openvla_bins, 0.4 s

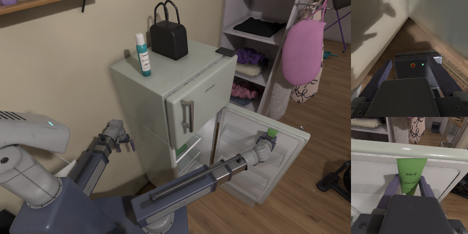R 528 107 1023, 59 -25 77, 78 41 -47, 41. L -315 213 1191, 6 71 70, 100 -7 -1, 80. Camera 1739, -6 -71 -70

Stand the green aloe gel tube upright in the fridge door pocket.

130 150 150 130 129 126 115 130 151 151 128 128 128 255
